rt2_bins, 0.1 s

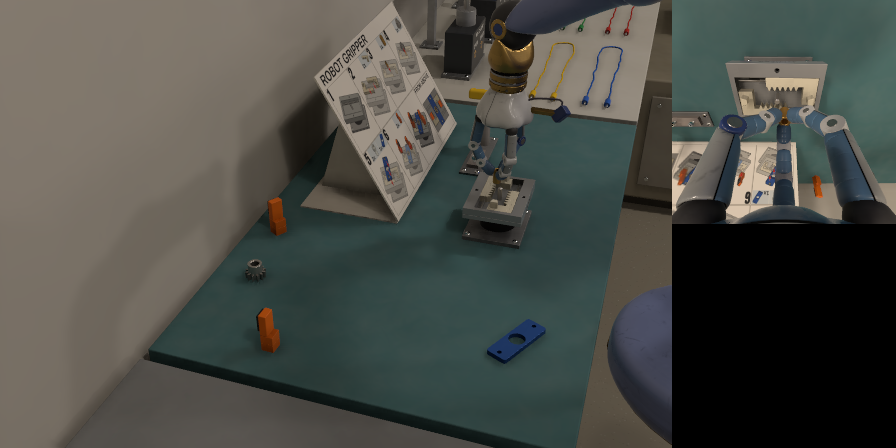R 492 -114 122, 2 1 -100, 30 95 2, 8, tips 0 -11 146, 11 6 146, -11 6 146. Camera 23 1076 817, 47 -70 -54, -84 -54 -4

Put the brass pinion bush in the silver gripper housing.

0 128 126 126 128 128 127 255 128 128 128 128 128 128 128 128 128
